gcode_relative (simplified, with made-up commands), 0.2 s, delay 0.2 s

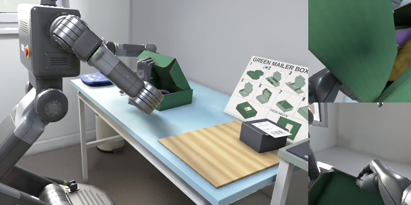R 485 11 970, 85 45 26, -28 -2 96, 0, tips 15 44 123, 16 57 125, 7 45 63, -10 43 56, -22 42 51. L 657 58 822, 35 -25 -90, 7 97 -24, 67, tips 17 8 123, 15 -105 124, 7 -44 75, -10 -40 66, -22 -39 59. Base. Camera -265 -1150 1253, 53 78 -34, 84 -55 4

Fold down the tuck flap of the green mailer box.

T1 G91 G1 X-4.5 Y-0.9 Z2.6 A-0.5 B4.4 C0.1 S0.3
T1 M100 (thumb) -2.3 -8.0 5.1
T1 M100 (index) -2.6 7.6 4.0
T2 G91 G1 X0.0 Y0.0 Z0.0 A0.0 B0.0 C0.0 S69.7
